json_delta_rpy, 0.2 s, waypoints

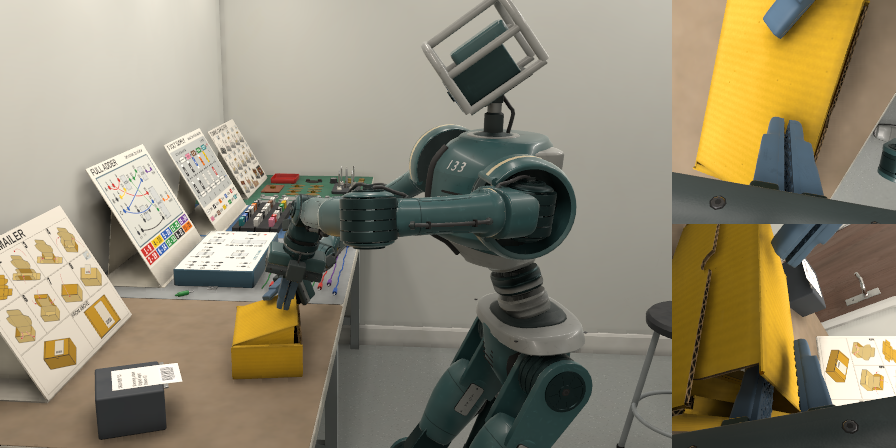R 468 -97 90, 59 77 -23, 33 3 94, 18. L 448 -8 121, 24 -22 -95, -97 3 -25, 3. Base. Camera 560 1408 656, -15 -96 -25, -99 15 0

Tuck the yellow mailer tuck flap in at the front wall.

{"right": {"position": {"x": -7.2, "y": -11.2, "z": 1.0}, "rotation": {"roll": 0.1, "pitch": 0.2, "yaw": 0.1}}, "left": {"position": {"x": -0.3, "y": -0.3, "z": -0.1}, "grip": 0.06}, "base": {"forward": -0.1, "left": 0.0, "turn_left": 0.0}}
